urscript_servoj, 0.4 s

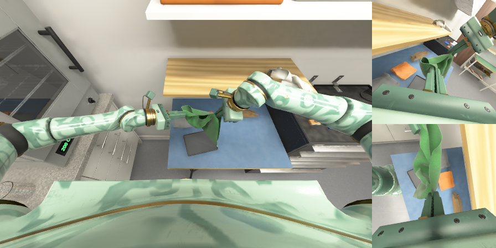R joints 61 48 -74 126 -153 94 135, 399 -139 1162, 31 22 -92, 95 0 32, 3. L joints 53 48 -88 114 -126 8 -167, 400 16 1158, 33 -89 -32, -88 -41 23, 2. Torso joints 561. Base. Head 0 58. Camera 86 0 1584, 53 0 -85, 0 -100 0
servoj([1.0594, 0.8317, -1.2858, 2.1961, -2.6640, 1.6441, 2.3495]) # right
rq_move(249) # right
servoj([0.9333, 0.8295, -1.5297, 1.9859, -2.2058, 0.1318, -2.9189]) # left
rq_move(251) # left
set_torso([0.561])
set_base([0.000, 0.000, 0.0000])
set_head([-0.0010, 1.0126])

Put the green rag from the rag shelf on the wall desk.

servoj([1.0382, 0.8666, -1.2705, 2.2126, -2.6540, 1.6073, 2.3421]) # right
rq_move(255) # right
servoj([1.1937, 0.8030, -1.7442, 2.0143, -2.3033, 0.2528, -2.9148]) # left
rq_move(255) # left
set_base([0.000, 0.000, 0.0001])
